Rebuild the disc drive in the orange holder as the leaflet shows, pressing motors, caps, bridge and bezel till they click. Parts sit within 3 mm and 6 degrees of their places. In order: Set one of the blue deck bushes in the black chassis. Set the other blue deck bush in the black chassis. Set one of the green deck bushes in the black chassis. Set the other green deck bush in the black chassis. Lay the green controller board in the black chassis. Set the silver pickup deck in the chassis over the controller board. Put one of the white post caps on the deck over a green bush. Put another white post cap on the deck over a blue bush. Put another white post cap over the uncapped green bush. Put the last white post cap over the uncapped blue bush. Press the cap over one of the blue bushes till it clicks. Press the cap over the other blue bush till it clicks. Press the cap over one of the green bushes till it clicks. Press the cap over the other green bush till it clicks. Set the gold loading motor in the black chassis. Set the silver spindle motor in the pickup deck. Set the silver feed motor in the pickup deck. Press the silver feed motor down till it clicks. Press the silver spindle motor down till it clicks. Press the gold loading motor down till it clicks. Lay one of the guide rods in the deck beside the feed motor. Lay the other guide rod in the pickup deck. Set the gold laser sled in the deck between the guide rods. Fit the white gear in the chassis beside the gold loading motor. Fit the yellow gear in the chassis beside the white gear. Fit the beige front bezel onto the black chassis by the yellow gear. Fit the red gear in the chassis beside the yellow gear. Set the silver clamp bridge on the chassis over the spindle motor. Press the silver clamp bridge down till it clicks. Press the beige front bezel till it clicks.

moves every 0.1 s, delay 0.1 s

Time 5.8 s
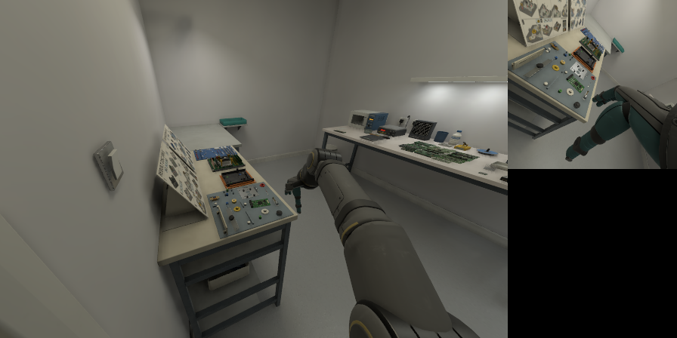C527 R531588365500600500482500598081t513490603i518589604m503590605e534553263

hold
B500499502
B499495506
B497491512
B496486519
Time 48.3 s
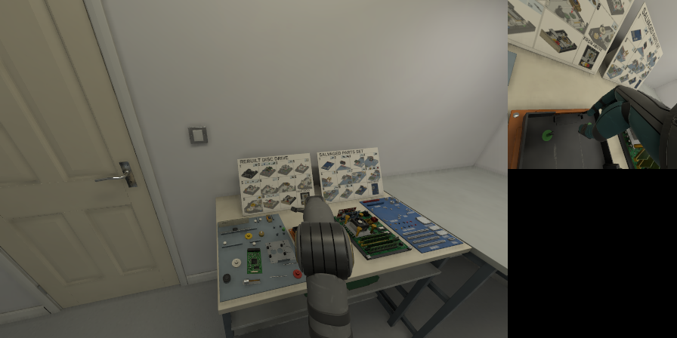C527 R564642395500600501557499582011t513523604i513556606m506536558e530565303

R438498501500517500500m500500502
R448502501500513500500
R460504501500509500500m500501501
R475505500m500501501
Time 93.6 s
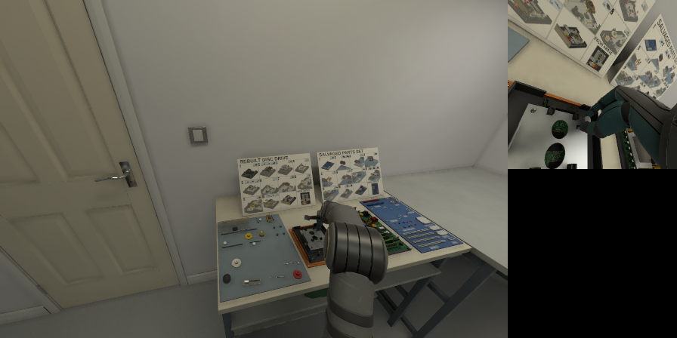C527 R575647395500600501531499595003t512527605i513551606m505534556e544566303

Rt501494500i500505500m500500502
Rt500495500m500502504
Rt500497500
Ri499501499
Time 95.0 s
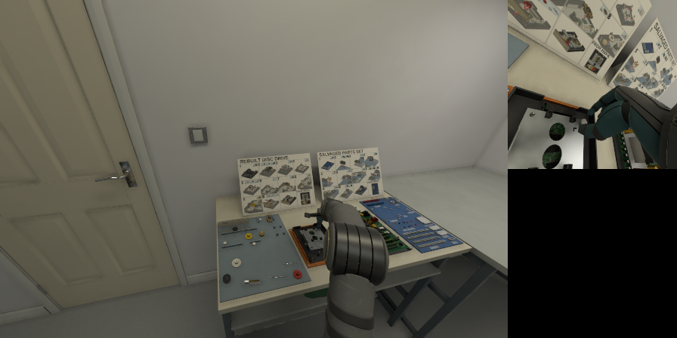C527 R573643395500600501531499595011t513523605i513556605m505536562e542565301

R461494512500492500500
R447496516500488500500
R437499519499485500500
R432500519499482500500
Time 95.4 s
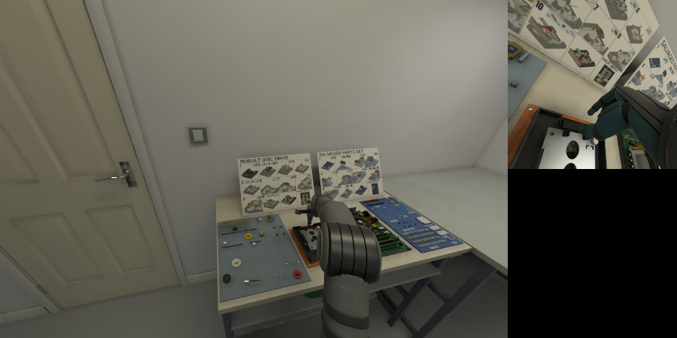C527 R558641400500600501520499598011t513523605i513556605m505536562e538565303

R431500520499481500500
R432500519500481501500
R434500519500482501500
R438500518500485501500
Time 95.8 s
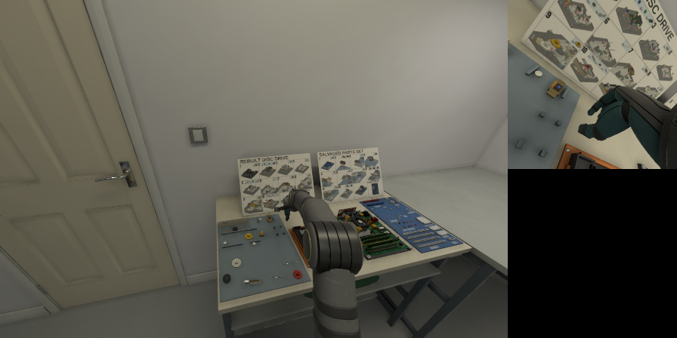C527 R533641407500600500496500600011t513523605i513556605m505536562e534569308

R446501516500488500500
R456503513500491500500
R469504509500494500500
R482504505
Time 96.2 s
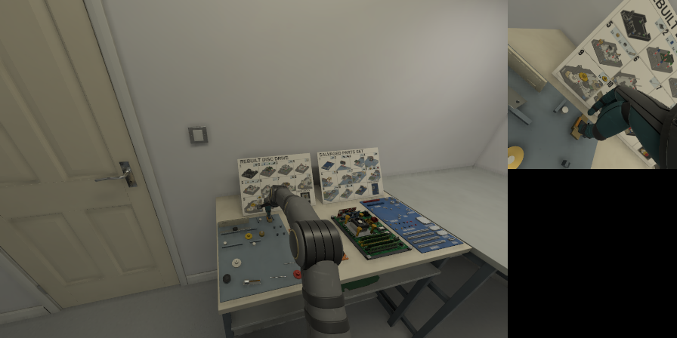C527 R514642413500600500481500598011t513523605i513556605m505536562e529574313

R492503503
hold
R499501500500499500500
R500500500
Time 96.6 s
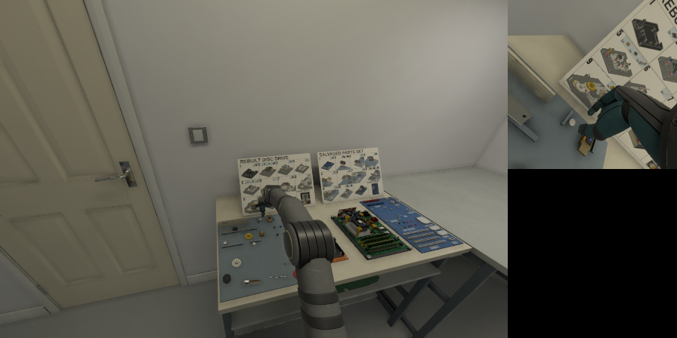C527 R510643414500600500480500598011t513523605i513556605m505536562e528575314

hold
hold
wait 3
R498507499
R496514498
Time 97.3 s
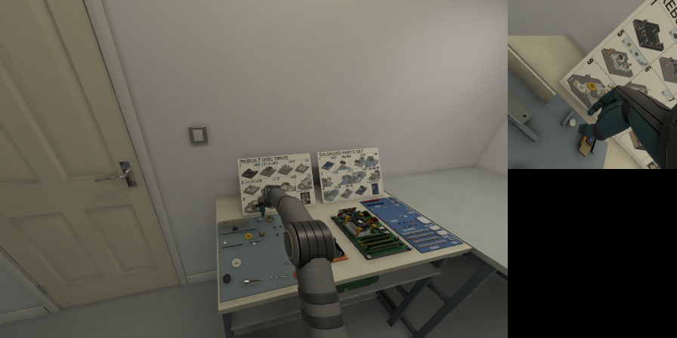C527 R510643414500600500479500598011t513523605i513556605m505536562e528575314

R495519498
R496519499
R498514500
R499510500
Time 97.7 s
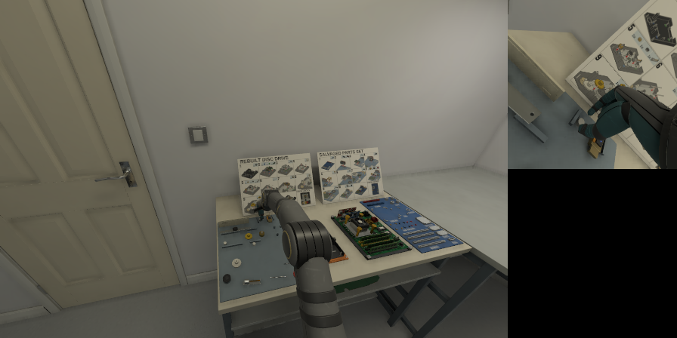C527 R509649413500600500479500598011t513523605i513556605m505536562e528576315

hold
R500502499
hold
hold
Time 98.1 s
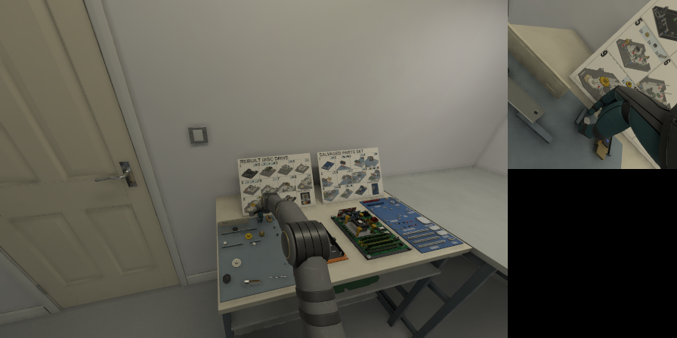C527 R508652413500600500479500598011t513523605i513556605m505536562e527577316

hold
R501500500t500504499i500498500
Rt500506499i500496500
Rt500505500i500496500
R501500500t500504500i500496500
Rt500503500i501495500
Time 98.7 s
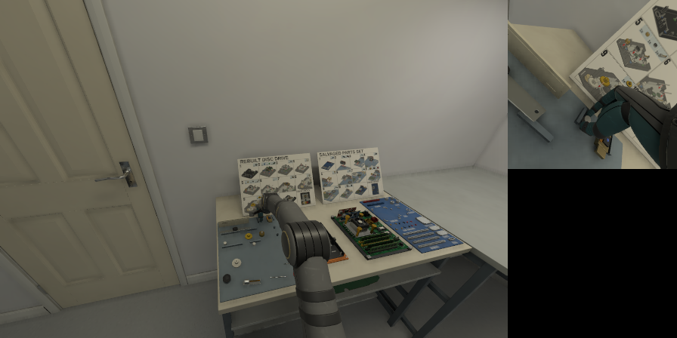C527 R508652413500600500479500598004t513528604i513553605m505536562e527577316

Rt500504500
Rt500502499i500498499
Rt500506498i500494498m500500498
Rm500500497
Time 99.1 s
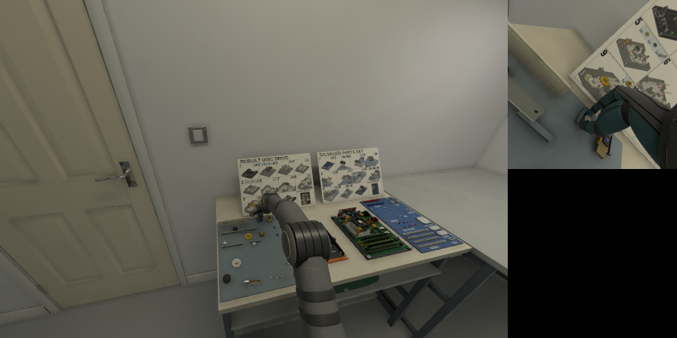C527 R509652413500600500479500598003t513529605i513551605m505537562e527577316

Ri501494498
Rm500500497
hold
Rm500498500
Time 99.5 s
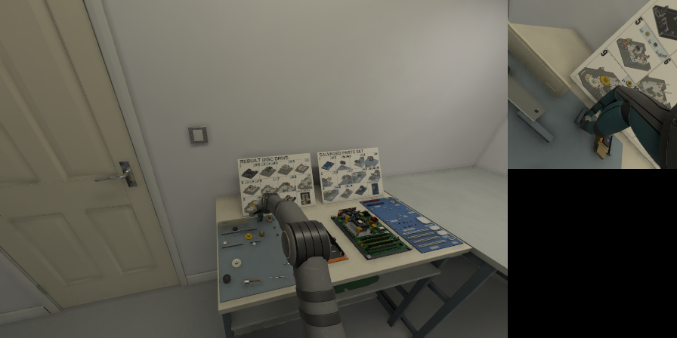C527 R509652413500600500479500598002t513529604i513550605m505537558e527577316

Rm500498500
hold
Rm500498500
Rm500498500
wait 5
R501498500
R501495500
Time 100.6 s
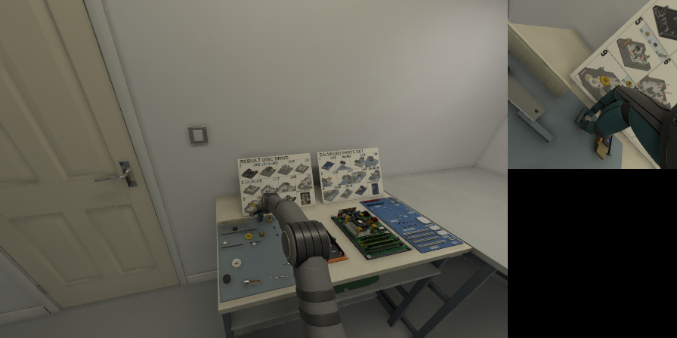C527 R509652413500600500479500598000t513529604i513550605m505533559e527577316

R501490500500501500500
R503486499
R511478494500503500500
R521472489501505500500
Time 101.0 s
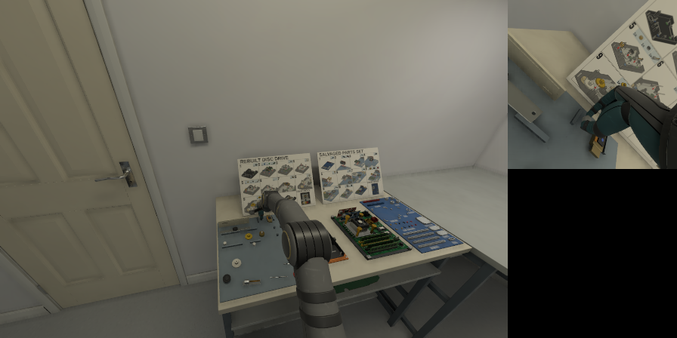C527 R509648413500600500480500598000t513529604i513550605m505533559e527576315

R539475479501508500500
R555484470500511500500
R565493464500514501500
R567497462500515501500
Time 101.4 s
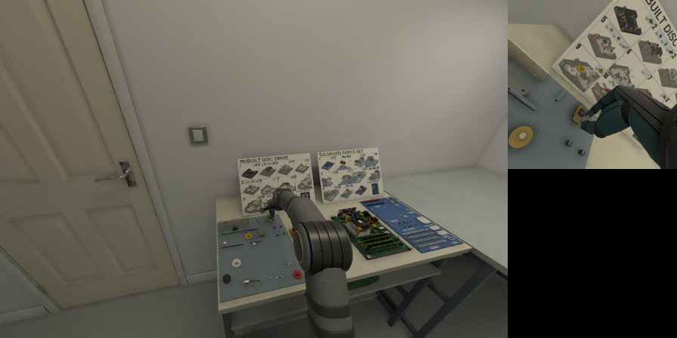C527 R524640404500600501491499600000t513529604i513550605m505533559e531568306

R568500462500516500500
R568500462499516500500
R568500462499516499500
R567500463500515500500
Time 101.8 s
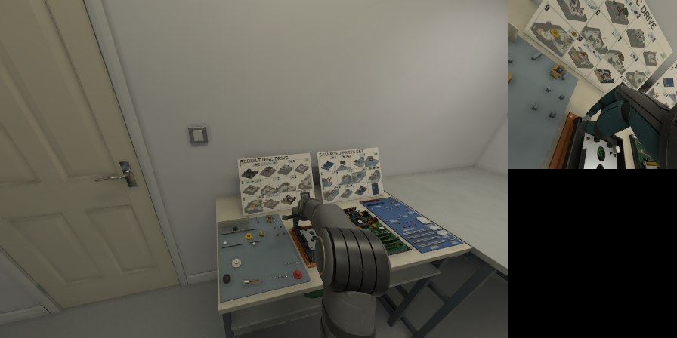C527 R549640390499600501511499599000t513529604i513550605m505533559e536561295

R564501465500513500500
R558502468500511500500
R547505475500508499500
R535509481500505499500
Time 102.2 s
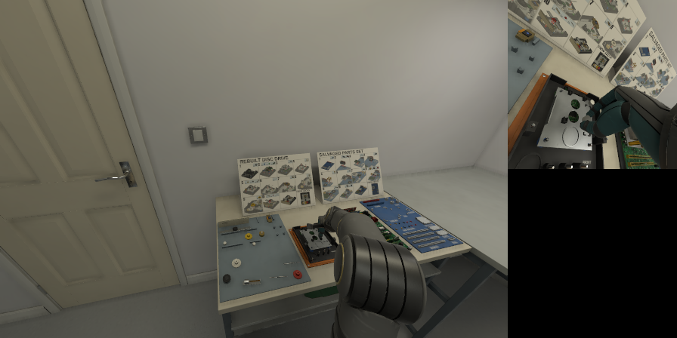C527 R574641376500600502528498596000t513529604i513550605m505533559e541558286

R521510489499503500500
R511508495499502500500
R504505499
hold
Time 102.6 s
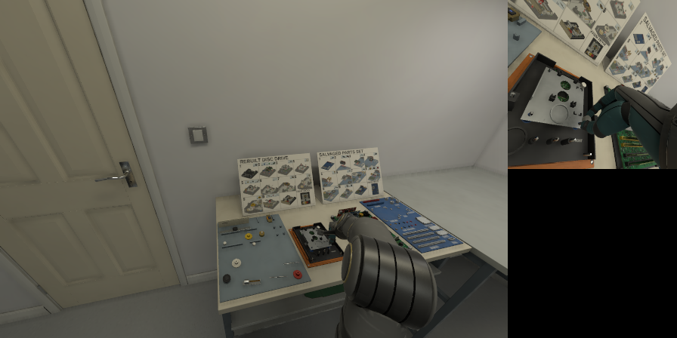C527 R579644373500600501531499595000t513529604i513550605m505533559e543558287

hold
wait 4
R500501500
R500504500
R500506500
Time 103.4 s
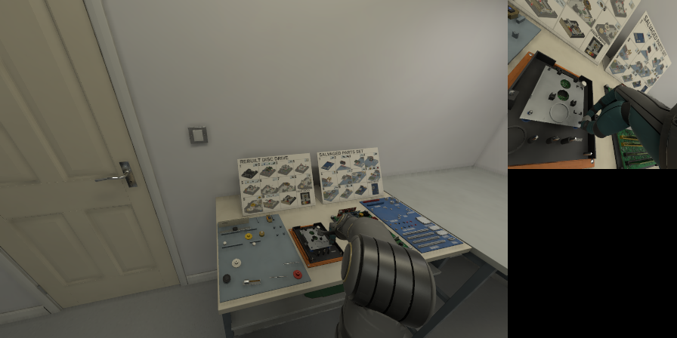C527 R579644373500600501531499595000t513529604i513550605m505533559e543558287

R500507501
R500506501
R500505500
R500499500
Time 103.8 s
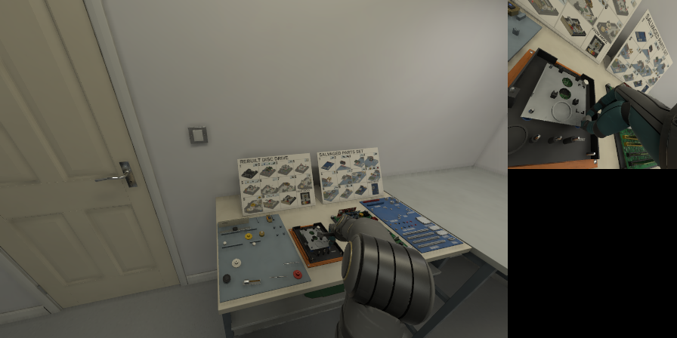C527 R579646373500600501531499595000t513530604i513550605m505533559e544558288

hold
hold
hold
hold
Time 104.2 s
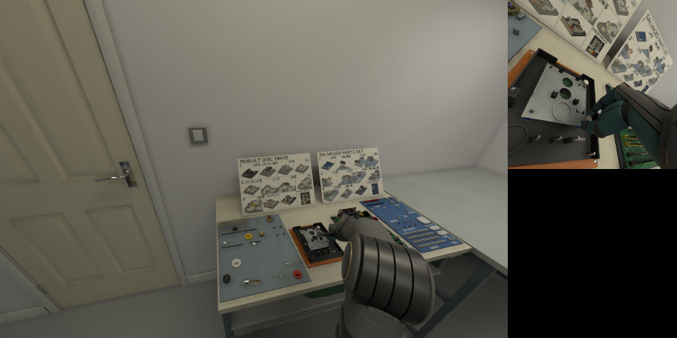C527 R579646373500600501531499595000t512529604i513550605m505533559e544558287

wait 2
R500498500
hold
R500498500
R499500500501500501500
R499502500
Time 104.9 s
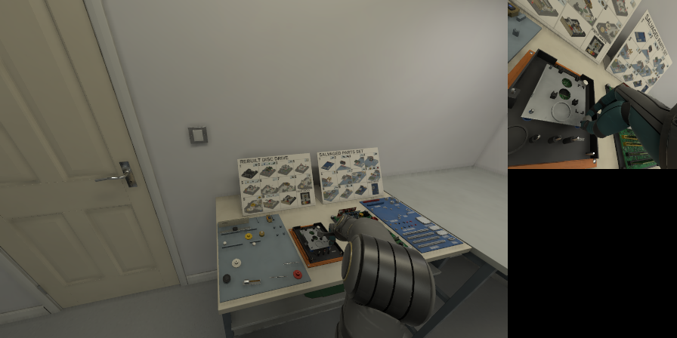C527 R579646373500600501531499595000t512529604i513550605m505533559e544558287

R500504500
R500504500
R500503500
R500502501
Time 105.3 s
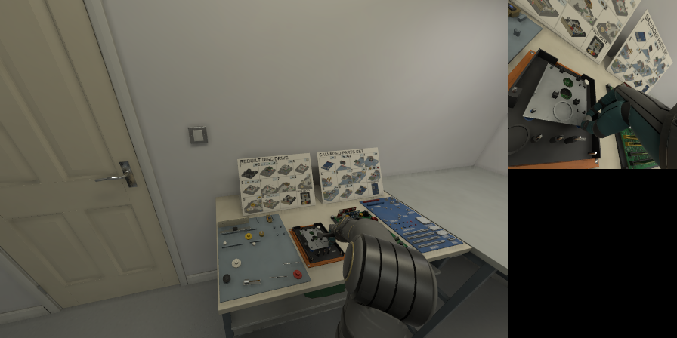C527 R579647373499600502531498595000t512529604i513550605m505533559e544558287

R500501501
hold
hold
Rt500504499i500496499m500499500
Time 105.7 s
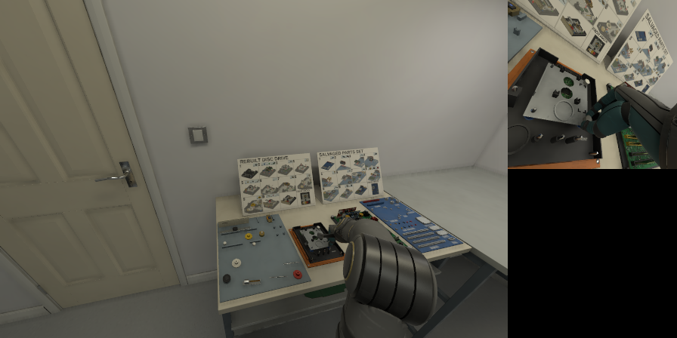C527 R579647373499600502531498595000t512529604i513550605m505533559e544558287

Rt500501500i500499500m500499500
Rt500499500i500501500m500501500
Rt500499500i500501500m500501500
Rt500498500i500502500
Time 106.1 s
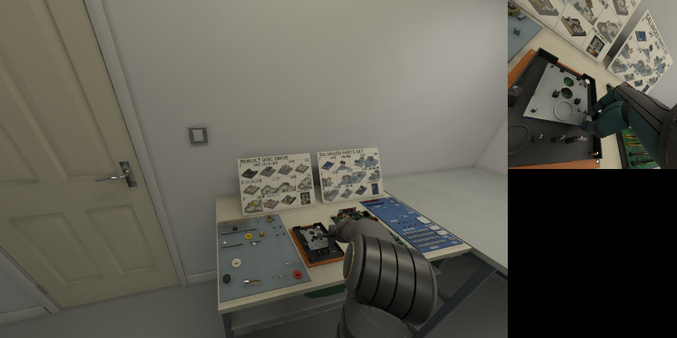C527 R579647373499600502531498595002t512528604i513551605m505533559e544558287

Rt500498500i500503500
Rt501497500i500503500
Rt501496500m500501501
Ri500502500
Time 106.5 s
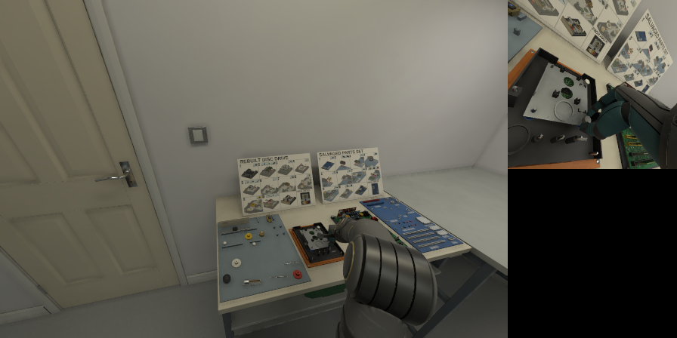C527 R579647373499600502531498595005t512526604i513554605m505534559e544558287

Rm500501501
R500499500m500501501
R500498500m500501501
R500496500m500501501
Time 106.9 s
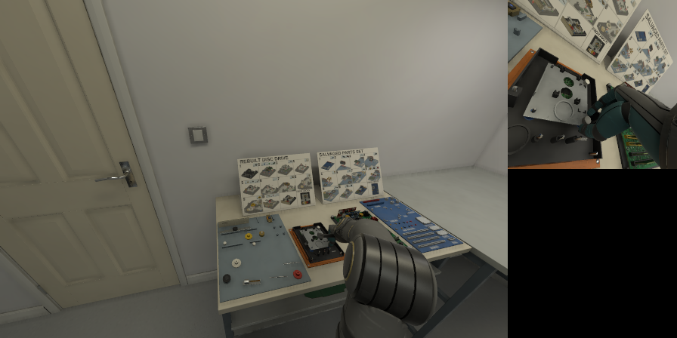C527 R579647373499600502531498595010t513523604i513556605m505535560e544558287

R500493500m500501501
R500489500m500501501
R498487501500498500500m500501501
R493486501499494500500m500501501
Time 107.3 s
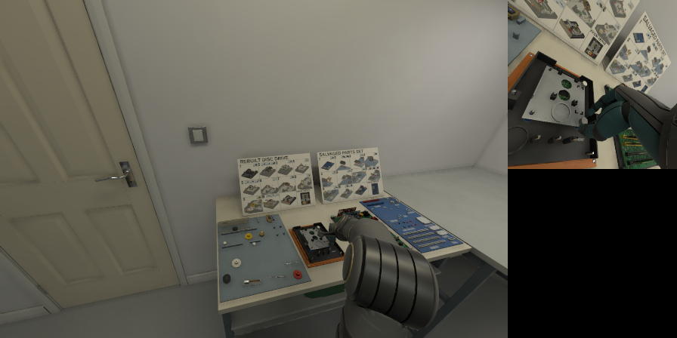C527 R579644373499600502531498595011t513523604i513556605m505536561e543558286

R482483502499487500500
R469482503500480500500
R453487504500469500500
R441493504500459500500
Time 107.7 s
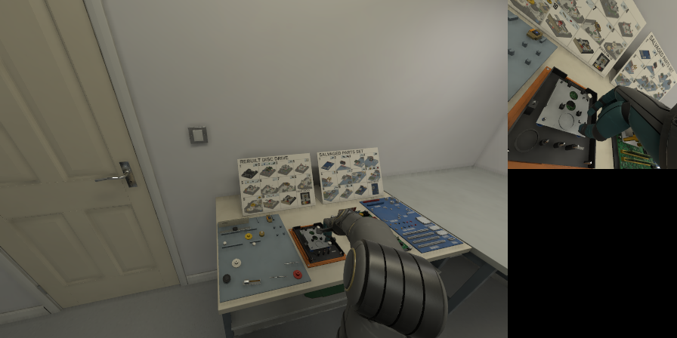C527 R569638374499600502507499600011t513523604i513556605m505537562e542556283

R438498505500453500500
R440499505500451500500
R443500505500451500500
R444500504500451500500
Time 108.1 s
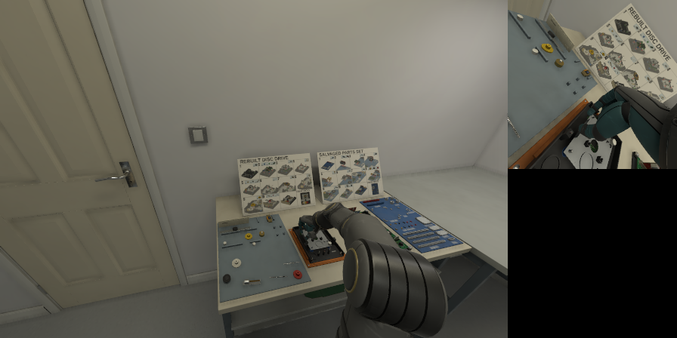C527 R546637375500600501449499586011t513523604i513556605m505537562e543558286

R444500504499451500500
R444500504499451500500
R443500504500452500500
R441500504500453501500
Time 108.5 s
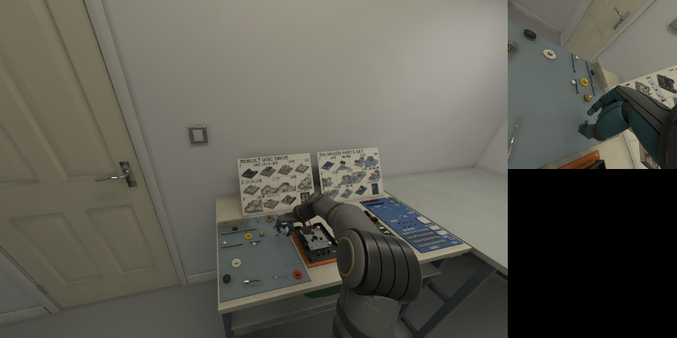C527 R526637377500600500408500540011t513523604i513556605m505537562e546563296

R440502504500456501500
R444505504500462500500
R454511503500471500500
R467515502500480500500
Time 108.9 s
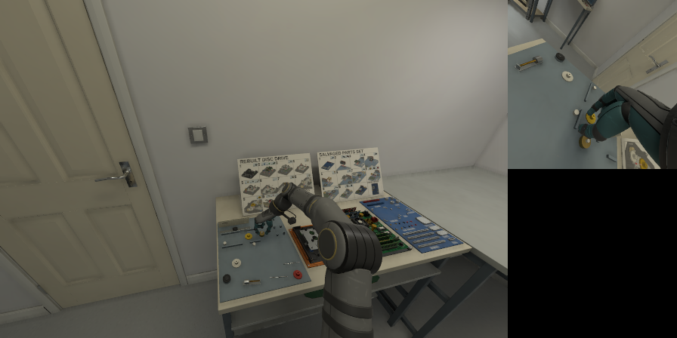C527 R507638378500600500400500495011t513523604i513556605m505537562e544569307

R482514501500488500500
R492510501500494500500
hold
hold
